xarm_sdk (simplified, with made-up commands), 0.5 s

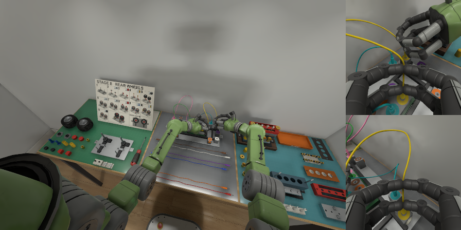R 727 -152 948, 64 61 -46, 69 -72 1, 0, tips 18 -6 132, 18 6 132, -18 6 132, -18 -8 131. L 660 -82 949, 55 -70 -46, -79 -62 -1, 0, tips 18 6 133, 18 -6 133, -18 -7 132, -18 6 133. Base. Camera 107 16 1632, 65 14 -75, 21 -98 0
right.set_servo_cartesian([727.4, -151.7, 947.9, 179.3, -62.3, 44.6])
right.set_gripper_position(0)
right.move_thumb(18.2, -5.7, 132.1)
right.move_index(18.4, 6.0, 131.8)
right.move_middle(-18.4, 5.9, 131.5)
right.move_ring(-18.4, -7.7, 131.4)
left.set_servo_cartesian([659.9, -81.5, 949.3, -179.2, -62.5, -52.8])
left.set_gripper_position(0)
left.move_thumb(18.0, 5.5, 132.8)
left.move_index(18.4, -6.0, 132.8)
left.move_middle(-18.4, -6.7, 132.3)
left.move_ring(-18.4, 6.1, 132.7)
base.move(0.0, 0.0, 0.0)

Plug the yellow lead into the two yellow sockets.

right.set_servo_cartesian([723.1, -151.0, 925.4, 180.3, -61.8, 43.9])
right.move_thumb(18.2, 3.8, 125.0)
right.move_index(18.4, -8.0, 122.7)
right.move_middle(-18.4, -8.4, 122.6)
right.move_ring(-18.4, 6.9, 122.4)
left.set_servo_cartesian([656.6, -80.1, 927.4, -179.9, -62.0, -52.2])
left.move_thumb(18.0, -6.0, 124.3)
left.move_index(18.4, 10.5, 121.3)
left.move_middle(-18.4, 9.6, 122.1)
left.move_ring(-18.4, -11.5, 121.3)
base.move(-0.2, -0.1, 0.0)
